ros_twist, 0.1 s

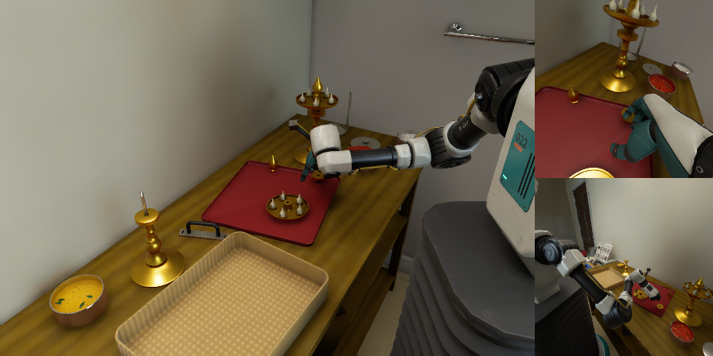R 340 -559 68, 35 -16 -92, -48 -87 -3, 34, tips 15 13 124, 15 81 126, 6 44 75, -10 40 67, -21 39 59. Base. Camera 423 505 728, 4 -84 -54, -100 -3 -2

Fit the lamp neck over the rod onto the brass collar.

twist: {linear: {x: -0.111, y: -0.093, z: -0.038}, angular: {x: -0.09, y: -0.01, z: -0.18}}
gripper: {position: 0.034}
thumb: {thumb_x: 0.000, thumb_y: 0.000, thumb_z: 0.000}
index: {index_x: 0.000, index_y: 0.000, index_z: 0.000}
middle: {middle_x: 0.000, middle_y: 0.000, middle_z: 0.000}
ring: {ring_x: 0.000, ring_y: 0.000, ring_z: 0.000}
little: {little_x: 0.000, little_y: 0.000, little_z: 0.000}
cmd_vel: {linear: {x: 0.000, y: 0.000}, angular: {z: 0.00}}
